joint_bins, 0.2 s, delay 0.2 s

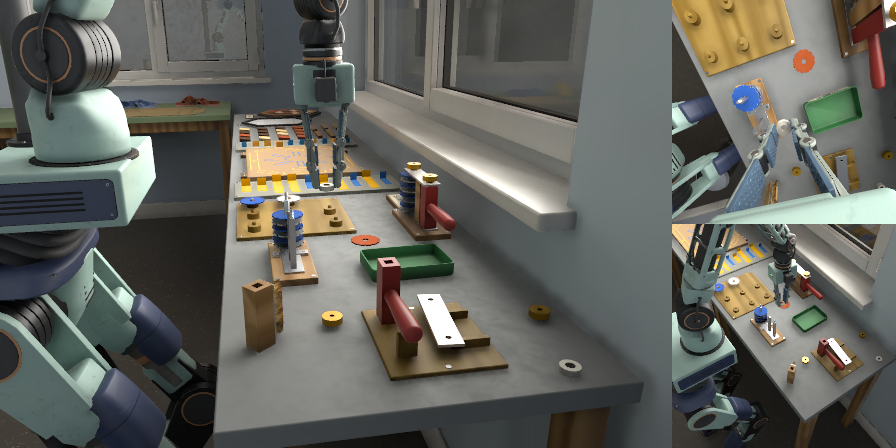R joints 16 18 28 128 -15 37 -65, 397 52 156, 1 -1 -100, 100 -6 1, 23. Torso joints 336. Base. Camera 268 -857 384, 15 93 -33, 99 -16 -1

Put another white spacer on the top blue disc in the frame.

115 126 131 138 125 121 145 34 128 128 128 128
